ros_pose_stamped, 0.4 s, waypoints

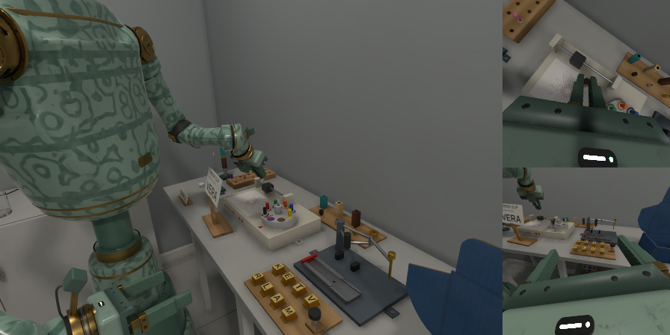R 298 -256 175, 65 76 -8, 75 -61 25, 110. L 377 308 162, 28 55 -79, 88 -47 -1, 10. Base. Camera 543 -630 543, -19 92 -35, 98 18 -8
right_pose: {position: {x: 0.2982, y: -0.2557, z: 0.1747}, orientation: {x: -0.622, y: -0.391, z: -0.647, w: 0.204}}
right_gripper: {position: 0.1100}
left_pose: {position: {x: 0.3767, y: 0.3080, z: 0.1619}, orientation: {x: -0.812, y: -0.484, z: -0.278, w: 0.174}}
left_gripper: {position: 0.0104}
base: {forward: 0.0000, left: 0.0000, turn_left: 0.000}

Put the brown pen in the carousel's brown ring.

left_pose: {position: {x: 0.4424, y: 0.1727, z: 0.1562}, orientation: {x: -0.884, y: -0.337, z: -0.302, w: 0.120}}
left_gripper: {position: 0.0005}
base: {forward: 0.0000, left: 0.0001, turn_left: 0.000}
